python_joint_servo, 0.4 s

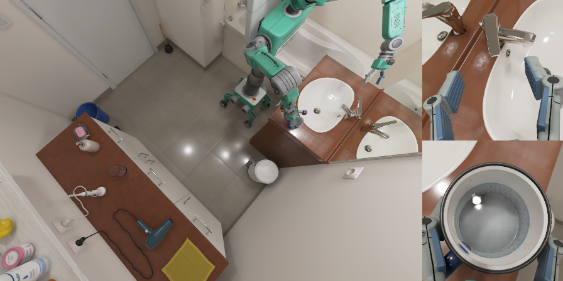R joints 128 29 11 123 2 31 139, 528 -299 914, 64 17 -75, 24 -97 -1, 82. L joints 122 24 30 78 19 -26 98, 704 179 1070, 45 -64 -62, -82 -57 0, 70. Torso joints 352. Base. Camera 339 -987 1994, -16 15 -98, 73 68 -2
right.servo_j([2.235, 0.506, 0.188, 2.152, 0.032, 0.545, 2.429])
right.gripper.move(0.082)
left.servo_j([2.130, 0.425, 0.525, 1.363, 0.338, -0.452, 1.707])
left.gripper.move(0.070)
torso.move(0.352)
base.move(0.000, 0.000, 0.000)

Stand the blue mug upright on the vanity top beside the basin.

right.servo_j([2.230, 0.497, 0.186, 2.147, 0.040, 0.536, 2.429])
right.gripper.move(0.114)
left.servo_j([2.133, 0.427, 0.524, 1.367, 0.338, -0.450, 1.706])
